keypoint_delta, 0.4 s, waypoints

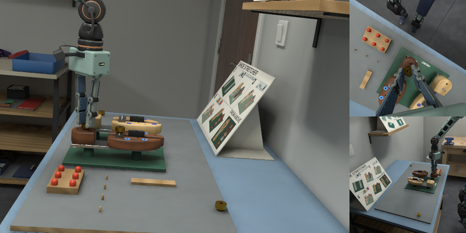R -206 299 1049, -1 100 0, -77 0 64, 24. Base. Camera 1229, 3 25 97, 99 -10 0

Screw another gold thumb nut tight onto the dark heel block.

R500500500512500491488500509 B500500500
